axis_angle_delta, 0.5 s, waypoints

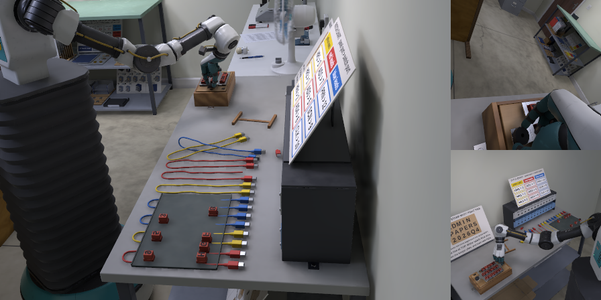R 561 -290 929, 0 0 -100, 9 100 0, 12, tips 15 28 124, 15 66 126, 6 44 74, -10 40 66, -22 39 60. Base. Camera -581 -1591 1570, 59 65 -48, 71 -70 -7

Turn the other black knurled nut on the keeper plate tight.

position: 0.0 -0.1 0.0; rotation: -0.01 0.01 -1.00 27.5; gripper: 0.0; thumb: 0.1 1.4 -0.4; index: 0.2 -1.6 -0.5; middle: 0.0 0.0 -0.3; ring: 0.0 0.0 -0.3; little: 0.1 0.0 -0.3
base: 0.0 0.0 0.0
